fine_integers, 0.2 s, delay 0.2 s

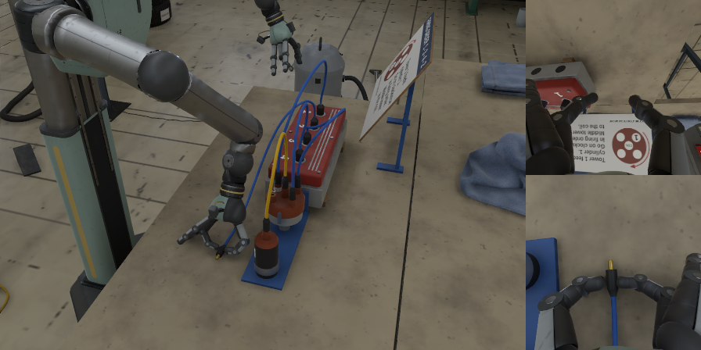R 493 -320 806, -6 -52 -85, -100 5 3, 15, tips 0 -21 127, 23 100 132, 0 12 126, -23 103 129. L 490 422 1003, 47 -10 -88, 21 98 0, 45, tips 0 32 145, 23 -103 129, 0 -31 146, -23 -100 131. Base. Camera 865 -1123 1682, -25 77 -59, 95 30 -1
49324,-31959,80555,18501,-19357,4900,1491,0,-2075,12677,2303,9961,13178,0,1186,12585,-2303,10328,12854,49037,42163,100277,2835,26311,-736,4536,0,3244,14474,2303,-10259,12908,0,-3063,14648,-2303,-10025,13131,0,0,0

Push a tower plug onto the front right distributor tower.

49113,-31880,79777,18483,-19510,5176,3236,0,-2516,12969,2303,10311,12855,0,2468,13148,-2303,10368,12817,49094,42108,100292,2836,26317,-730,4562,0,3250,14466,2303,-10263,12903,0,-3026,14654,-2303,-10331,12828,-11,6,4
